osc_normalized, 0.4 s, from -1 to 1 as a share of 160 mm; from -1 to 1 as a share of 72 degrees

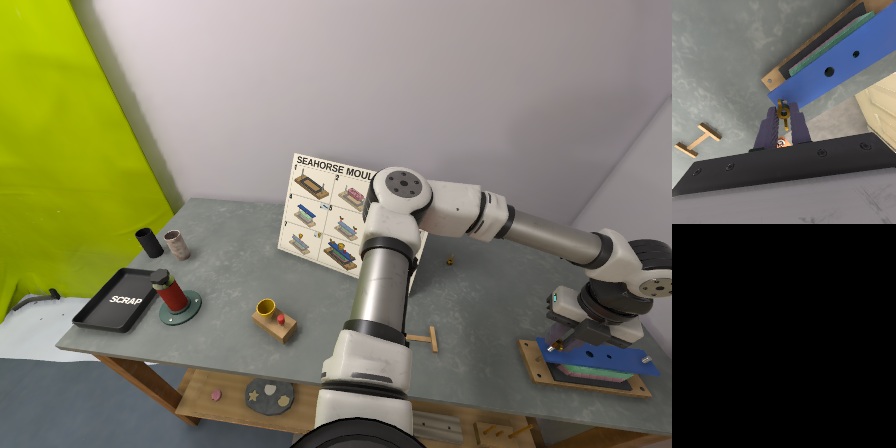R 580 -364 104, 1 1 -100, -33 -94 -1, 17. Base. Camera 252 17 622, 74 15 -66, 20 -98 0

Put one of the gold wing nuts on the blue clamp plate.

[0.007, -0.004, -0.111, 0.000, 0.000, 0.000, 1.00, 0.000, 0.000, 0.000]
